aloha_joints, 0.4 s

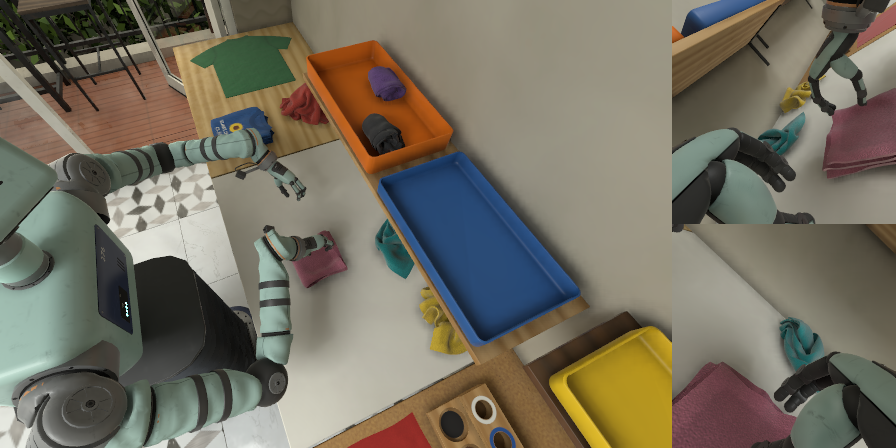R joints 54 17 -54 96 39 -101 102, 521 32 856, 13 10 -99, 99 0 13, 40, tips 13 13 105, 18 66 106, 3 66 106. L joints 27 48 -13 105 92 -70 3, 513 212 903, 12 -24 -96, -68 68 -25, 30, tips 12 -18 104, 18 -61 105, 3 -61 105. Torso joints 244. Base. Camera 405 -358 1696, 21 46 -86, 92 -39 1
[0.477, 0.832, -0.233, 1.840, 1.599, -1.219, 0.047, 0.38, 0.012, -0.018, 0.104, 0.018, -0.061, 0.105, 0.003, -0.061, 0.105, 0.937, 0.291, -0.945, 1.667, 0.685, -1.758, 1.788, 0.49, 0.013, 0.013, 0.105, 0.018, 0.066, 0.106, 0.003, 0.066, 0.106, 0.244, 0.000, 0.000, 0.000]

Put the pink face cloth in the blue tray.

[0.479, 0.833, -0.233, 1.840, 1.599, -1.220, 0.049, 0.38, 0.012, -0.018, 0.104, 0.018, -0.060, 0.105, 0.003, -0.060, 0.105, 0.829, 0.311, -1.043, 1.848, 0.530, -1.850, 1.916, 0.62, 0.013, 0.008, 0.105, 0.018, 0.071, 0.106, 0.003, 0.071, 0.106, 0.243, 0.000, 0.000, 0.000]
